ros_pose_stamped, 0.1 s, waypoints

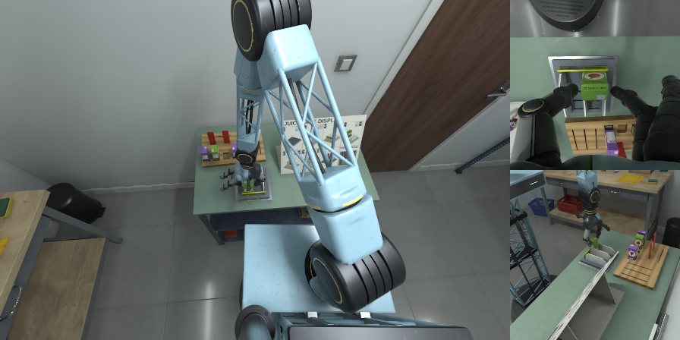R 469 242 118, -2 3 -100, -3 100 3, 58, tips 0 -42 176, 30 116 164, 0 39 178, -30 120 161. Base. Camera 6 204 1070, 49 0 -87, 1 -100 0
pose: {position: {x: 0.4685, y: 0.2420, z: 0.1180}, orientation: {x: 0.013, y: -1.000, z: -0.013, w: 0.008}}
gripper: {position: 0.0579}
thumb: {thumb_x: 0.0000, thumb_y: -0.0423, thumb_z: 0.1758}
index: {index_x: 0.0303, index_y: 0.1158, index_z: 0.1639}
middle: {middle_x: 0.0000, middle_y: 0.0389, middle_z: 0.1777}
ring: {ring_x: -0.0303, ring_y: 0.1196, ring_z: 0.1614}
base: {forward: 0.0000, left: 0.0000, turn_left: 0.000}

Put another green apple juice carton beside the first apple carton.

pose: {position: {x: 0.4785, y: 0.2520, z: 0.1480}, orientation: {x: 0.009, y: -1.000, z: -0.013, w: 0.003}}
thumb: {thumb_x: 0.0000, thumb_y: -0.0420, thumb_z: 0.1758}
index: {index_x: 0.0303, index_y: 0.1239, index_z: 0.1581}
middle: {middle_x: 0.0000, middle_y: 0.0392, middle_z: 0.1776}
ring: {ring_x: -0.0303, ring_y: 0.1246, ring_z: 0.1574}
